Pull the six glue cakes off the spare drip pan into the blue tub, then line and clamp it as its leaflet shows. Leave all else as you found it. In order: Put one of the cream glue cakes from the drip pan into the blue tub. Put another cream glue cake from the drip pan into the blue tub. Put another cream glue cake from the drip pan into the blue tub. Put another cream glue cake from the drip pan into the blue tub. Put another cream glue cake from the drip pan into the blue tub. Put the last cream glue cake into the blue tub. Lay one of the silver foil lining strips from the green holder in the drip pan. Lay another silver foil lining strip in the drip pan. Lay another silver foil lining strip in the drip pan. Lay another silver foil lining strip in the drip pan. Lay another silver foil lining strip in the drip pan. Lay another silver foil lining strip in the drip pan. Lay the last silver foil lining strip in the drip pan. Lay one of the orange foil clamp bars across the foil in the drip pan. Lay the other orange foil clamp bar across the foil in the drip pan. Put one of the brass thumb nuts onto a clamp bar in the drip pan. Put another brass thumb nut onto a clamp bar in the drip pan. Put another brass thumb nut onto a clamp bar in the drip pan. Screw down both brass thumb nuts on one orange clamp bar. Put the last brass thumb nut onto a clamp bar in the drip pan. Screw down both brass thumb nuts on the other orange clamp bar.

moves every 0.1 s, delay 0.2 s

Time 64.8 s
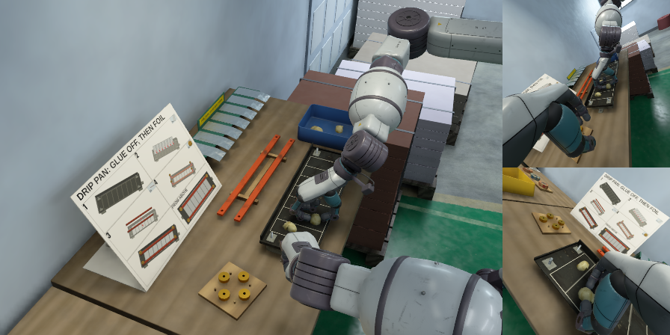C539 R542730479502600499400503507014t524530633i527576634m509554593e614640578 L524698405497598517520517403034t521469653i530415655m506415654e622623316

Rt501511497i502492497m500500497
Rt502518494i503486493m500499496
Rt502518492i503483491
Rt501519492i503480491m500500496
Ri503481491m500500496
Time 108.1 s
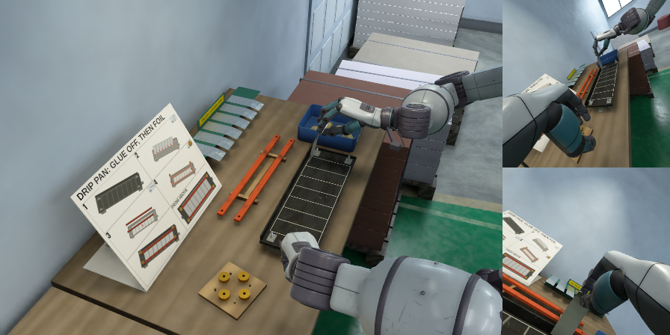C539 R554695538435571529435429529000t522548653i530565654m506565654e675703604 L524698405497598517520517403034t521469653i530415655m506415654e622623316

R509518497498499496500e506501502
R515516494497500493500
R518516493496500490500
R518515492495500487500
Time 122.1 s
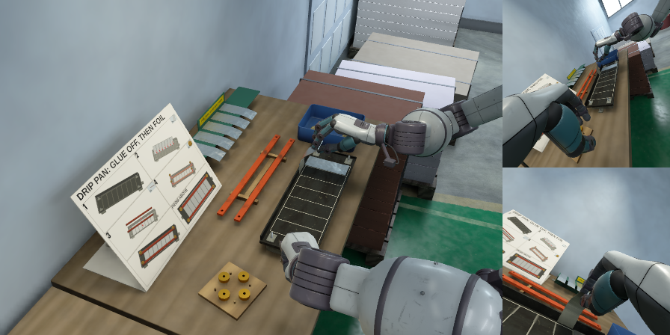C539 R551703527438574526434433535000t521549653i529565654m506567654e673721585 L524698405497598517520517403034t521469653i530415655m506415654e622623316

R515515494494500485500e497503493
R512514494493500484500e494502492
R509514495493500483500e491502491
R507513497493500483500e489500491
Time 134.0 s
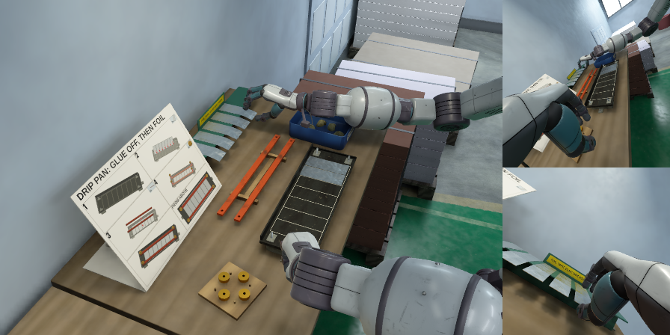C539 R502719601435570529436429528035t521530653i530586655m506586654e668715589 L525698405497598517520517403034t521469653i530415655m506415654e621623316

R498503501i500495500e499500501
R502500500t500504500i500494500m500495500e503500502
R503499500t500503500i500494500m500495500e503500502
R503498500t500503500i500494500m500495500e503500502
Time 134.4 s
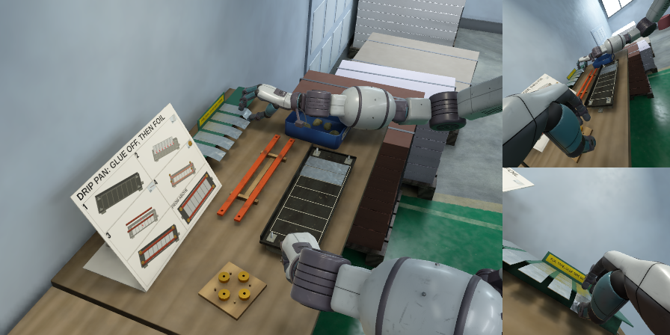C539 R498719603435570529436429528028t521534653i530582655m506582654e665713588 L524698405497598517520517403034t521469653i530415655m506415654e621624316

R503497499t500503500i500494500m500495500e503499503
R503496499t500504500i500494500m500495500
R503495499t500504500i500494500m500495500
R503495499t500504500i500494500m500495500
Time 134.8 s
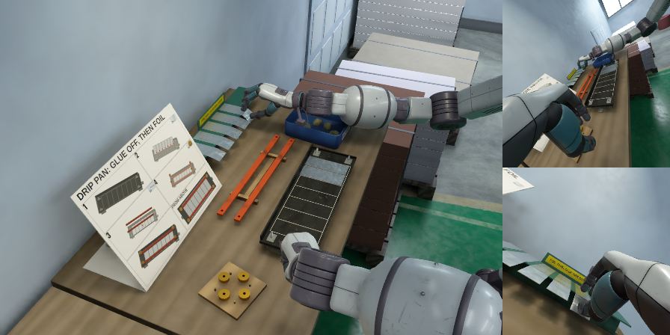C539 R500718603435571529435429529018t522537653i530575655m506576655e666713589 L524698405497598517520517403034t521469653i530415655m506415654e621623316

R503495499t500504500i500494500m500495500
Rt500504500i500495499m500495500
R500500500t500504500m500495500
Rt500504500m500496500
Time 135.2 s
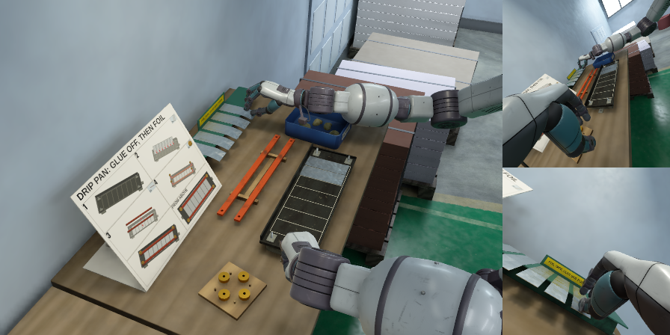C539 R501716602435571529435429529006t522542653i530568655m506570655e667713590 L524698405497598517520517403034t521469653i530415655m506415654e622623316

Rt500504500
Rt499504500
Rt499504500
Rt500501499
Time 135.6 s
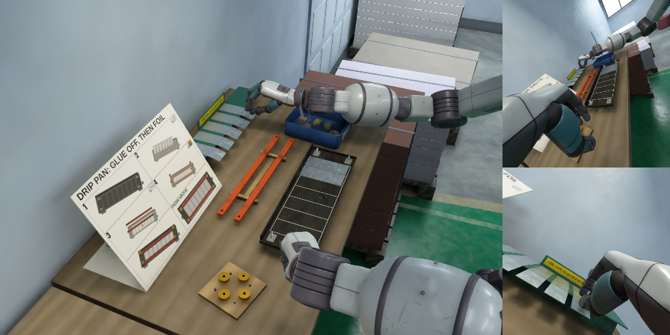C539 R501716602435571529435429529000t522547653i530564654m506565655e667713590 L524698405497598517520517403034t521469653i530415655m506415654e622623316

Rt501505498i499497499m500498499
R501497500t501509497i499493498m500497498
R503479499t501511496i499492497m501496498
R505459498t500504499i500497499m501500500e499486515
R507450496t501501500i500498500m500501501e498482518
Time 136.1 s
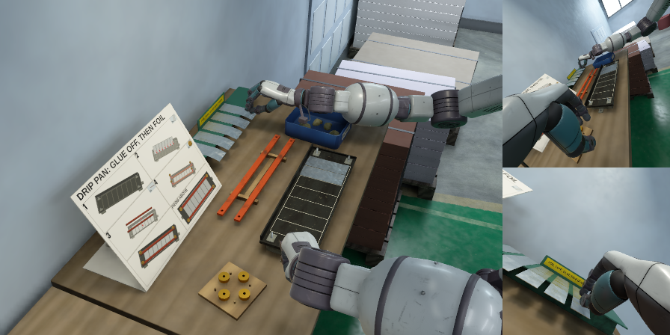C539 R501715602435571529435429529000t521550652i530564654m506563654e667713590 L524698405497598517520517403034t521469653i530415655m506415654e622623316

R508454493e498483515
R511463485i500498499e499490509
R513472476i500498499e501497503
R517486466i500498499e503506497
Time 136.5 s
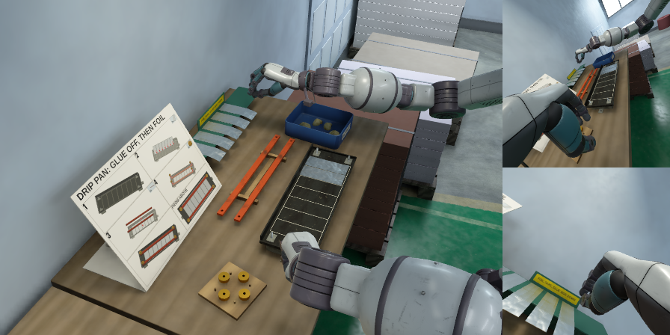C539 R504697600435571529436429529000t521549653i530564655m506563654e666706596 L524698405497598517520517403034t521469653i530415655m506415654e622623316

R520493458e504512492
R522500453e504516487
R521500452e503516485
R521500452e502515484
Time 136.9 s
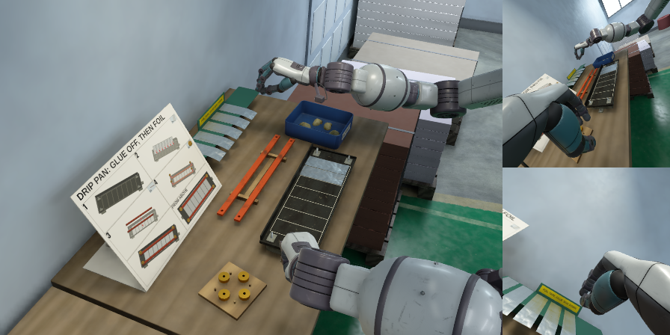C539 R511689586435571528435429529000t521549653i530564655m506563654e668708596 L524698405497598517520517403034t521469653i530415655m506415654e621623316

R521501452e501515483
R522501452e500515481
R522501452e499515479
R522501452e498515478
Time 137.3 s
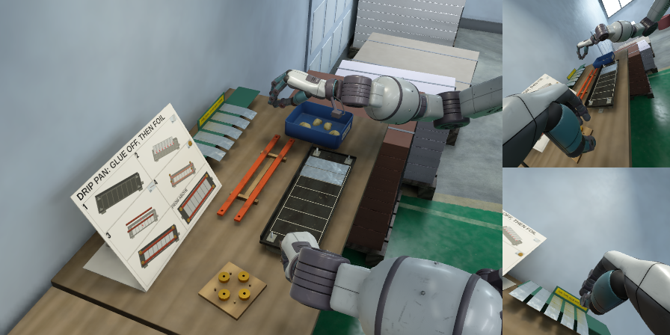C539 R520689566435571528435429528000t521549653i530564655m506563654e669715589 L524698405497598517520517403034t521469653i530415655m506415654e622623316

R521500451e496515477
R521500452e496514475
R521500452e496513474
R521501454e496513474
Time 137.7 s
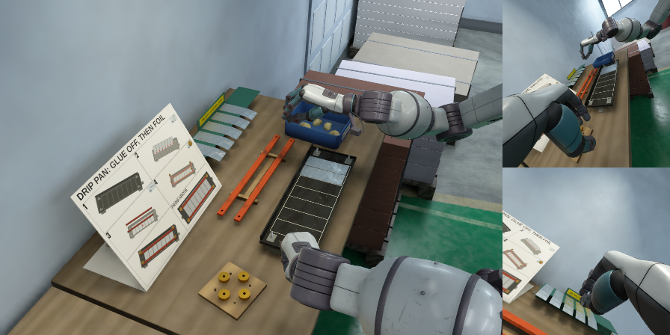C539 R530689545435571528435429528000t521549653i530564655m506563654e668721580 L524698405497599517520517403034t521469653i530415655m506415654e621623316

R520503458e496513475
R516503466e498510479
R512504474e500507484
R508507483e502506490
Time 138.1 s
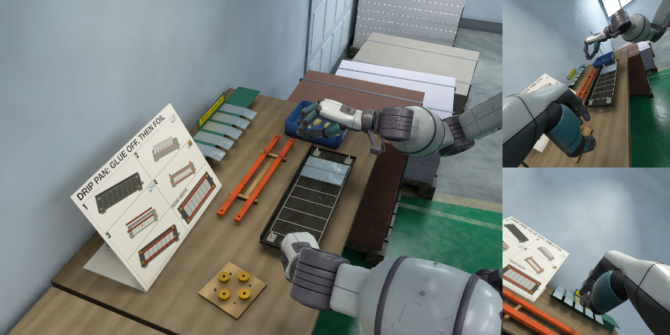C539 R539689525435571528435429529000t521549653i530564655m506563654e667727569 L524698405497599517520517403034t521469653i530415655m506415654e621624316

R505510491
R503510496
R503509499
R502506500
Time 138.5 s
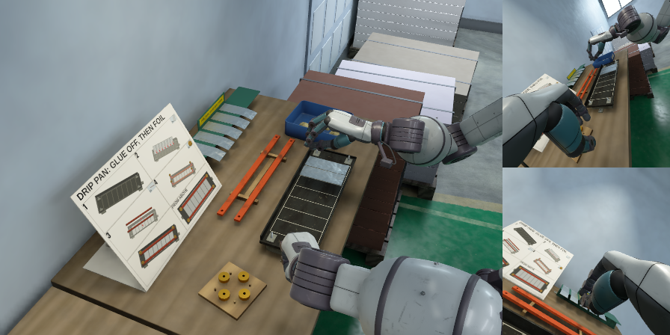C539 R543692517435571529435429529000t521549653i530564655m506563654e667730564 L524698405497598517520517403034t521469653i530415655m506415654e621623316

hold
hold
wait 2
Re496494509
Re490484522
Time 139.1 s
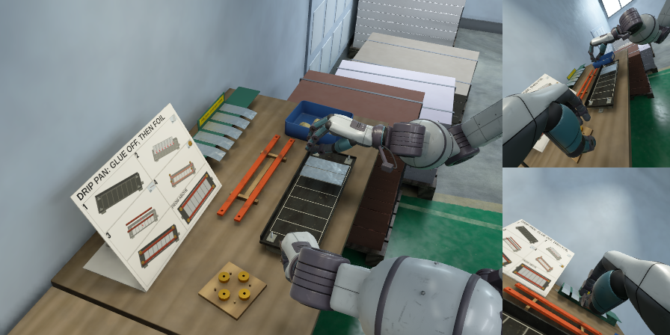C539 R544695517435571529435429529000t521549653i530564655m506563654e669731564 L524698405497598517520517403034t521469653i530415655m506415654e622623316

R500500500e486477529
Re484474530
Re483473529
Re483472527
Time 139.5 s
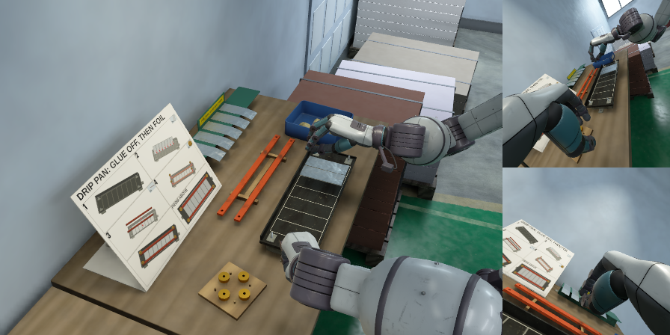C539 R544694516435570529436429529000t521549653i530564655m506563654e666725571 L524698405497598517520517403034t521469653i530415655m506415654e622623316

R500500500e484470525
Re484469524
Re483469522
Re484469520
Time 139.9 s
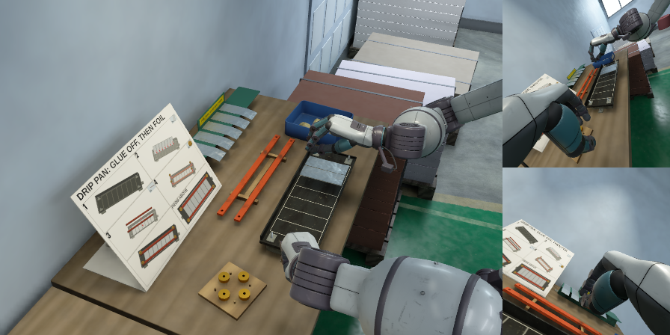C539 R544694516435570529436429529000t521549653i530564655m506563654e659713583 L524698405497598517520517403034t521469653i530415655m506415654e622623316

Re484467518
Re484466516
Re484467514
R500500500e484466513
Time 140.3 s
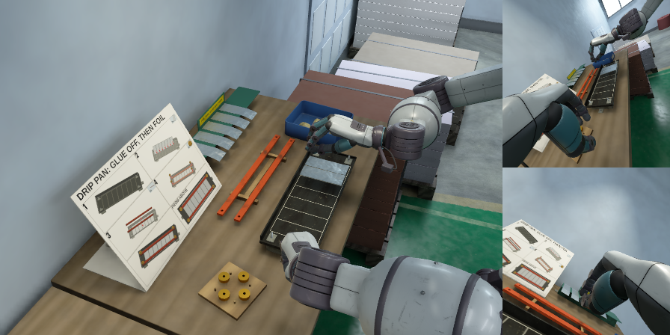C539 R544694516435570529436429529000t521549653i530564655m506563654e652699592 L524698405497598517520517403034t521469653i530415655m506415654e622623316

R500500501e485466511
Re485465510
Re485465508
R500500500e485465506
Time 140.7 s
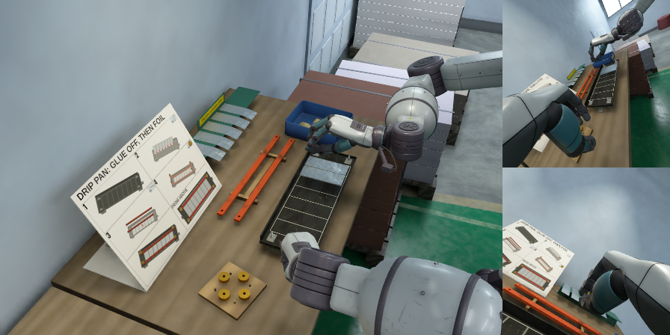C539 R544695516435570529436429529000t521549653i530564655m506563654e645685598 L524698405497598517520517403034t521469653i530415655m506415654e622623316

Re485464504
Re485464502
Re486464501
Re486464499
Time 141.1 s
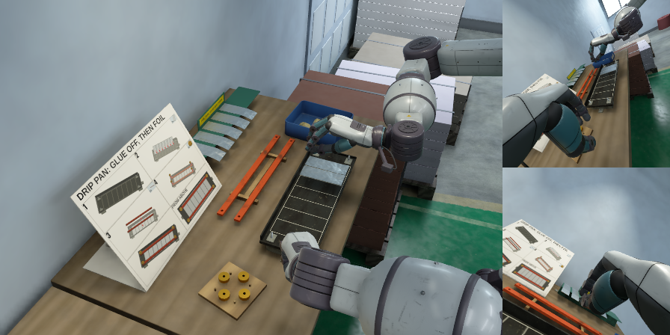C539 R544695517435570528436429529000t521549653i530564655m506563654e639669600 L524698405497598517520517403034t521469653i530415655m506415654e621623316

R500499501e486463497
Re487463496
Re488466494
hold
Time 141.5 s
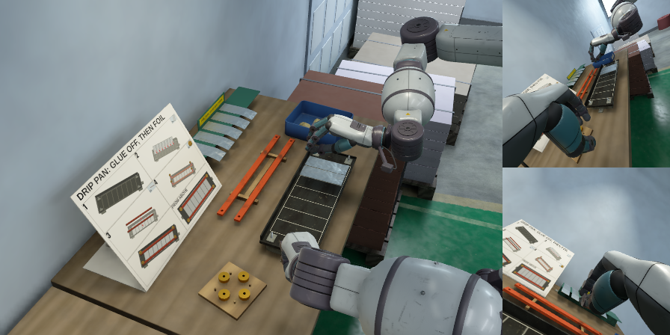C539 R544695517435570528436429529000t521549653i530564655m506563654e633654600 L524698405497599517520517403034t521469653i530415655m506415654e621623316

hold
hold
hold
R510504519498501494500t501501500i500499500m500501500e515494517
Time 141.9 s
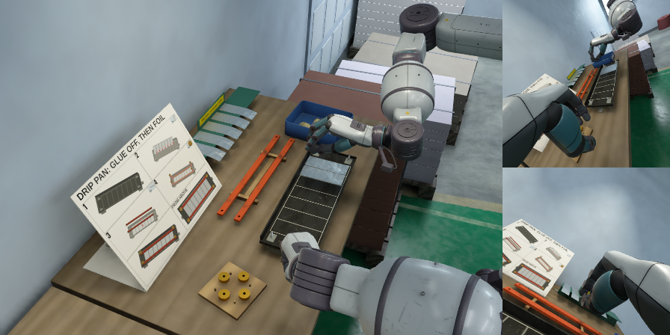C539 R544695516435571528435429529000t521549653i530564655m506563654e630645599 L524698405497598517520517403034t521469653i530415655m506415654e621623316

R519509538495501489500t500494500i500507500m500509500e532491534
R523510547493501487500t500485501i500514501m500514500e542490541
R524510547493502486500t500482500i500518501m500519500e544491539
R523509546494502486500t500486500i500516500m500516501e545489535
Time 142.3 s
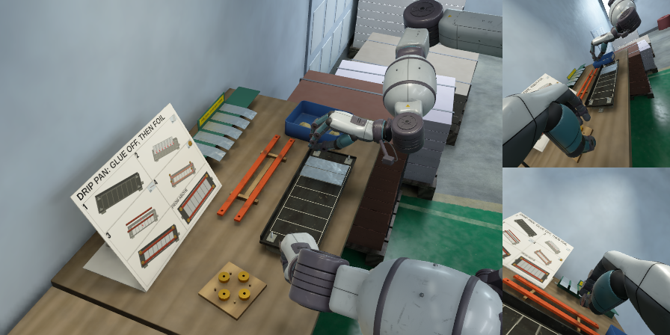C539 R548697524441577526430436532000t521548653i530565655m506565654e637643606 L524698405497598517520518404034t521469653i530415655m506415654e622623316

R522511544494501486500e546489532
R522511544493502486500m500504500e547489530
R523511545493502486500e548489527
R523510546493502487500e548488524
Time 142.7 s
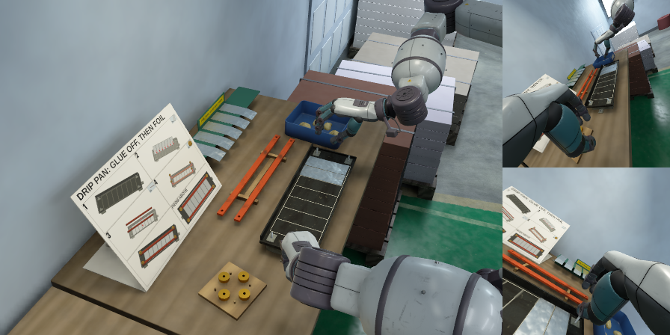C539 R559702544459589519420454539034t521531653i530585655m506585655e656639621 L524698405497598517520517404034t521469653i530415655m506415654e622623316

R522510546493502487500e546488520
R522511545493501486500e545490517
R522510545494501486500e543490514
R522511545494502486500e539492511
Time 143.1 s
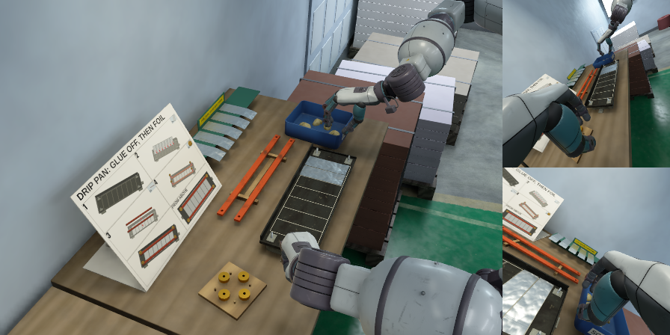C539 R570707563477597510414475545036t521530653i530586655m506586654e677634632 L524698405497598517520517404034t521469653i530415655m506415654e622623316

R520510542494502488500e534493508
R513507526496501492500
hold
R499500500
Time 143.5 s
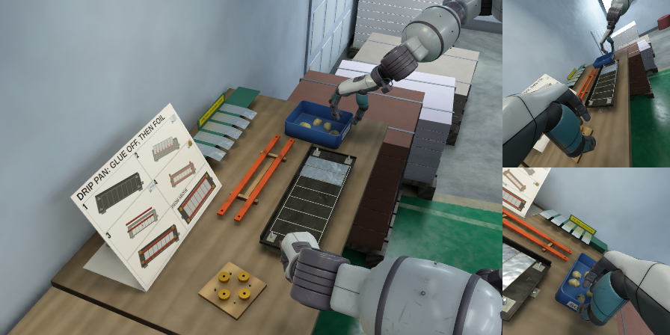C539 R580712581497600501412497548036t521530653i530586655m506586654e694631637 L524698405497598517520517404034t521469653i530415655m506415654e622623316

hold
hold
hold
hold
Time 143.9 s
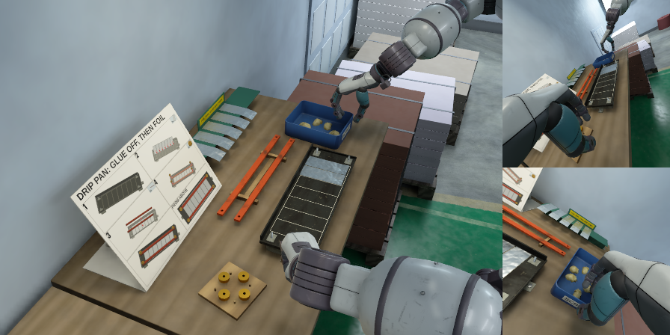C539 R581713583500600500412500548036t521530653i530586655m506586654e696630637 L524698405497598517520517403034t521469653i530415655m506415654e622623316

R500514500
R500527500
R503529498
R507521497
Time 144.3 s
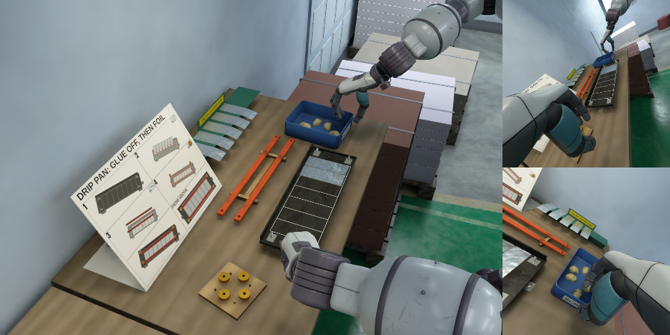C539 R581715583500600500412500548036t521530653i530586655m506586654e695631637 L524698405497598517520517403034t521469653i530415655m506415654e621623316

R511512495500499500500e504502501
R514504495500498500500
R515500495500497500500
R515501495500496500500
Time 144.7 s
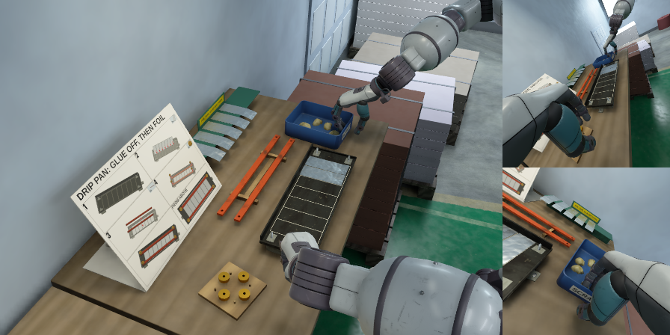C539 R584725582500600500412500548036t521530653i530586655m506586654e695636637 L524698405497598517520517403034t521469653i530415655m506415654e621623316

R514500496499496500500
R514500497499496500500
R515500496500496500500
R514500496500496500500
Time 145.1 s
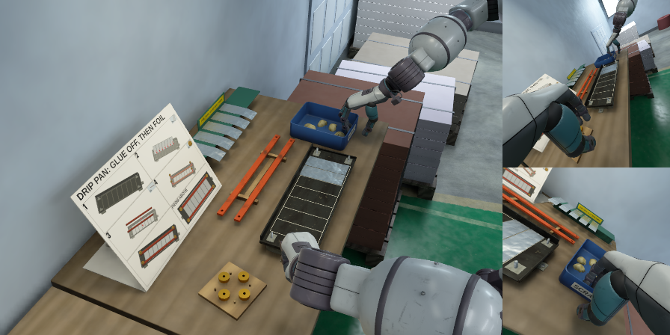C539 R590724580500600500410500543036t521530653i530587655m506586654e701636638 L524698405497598517520517403034t521469653i530415655m506415654e622623316

R508500497
hold
R500501500
hold
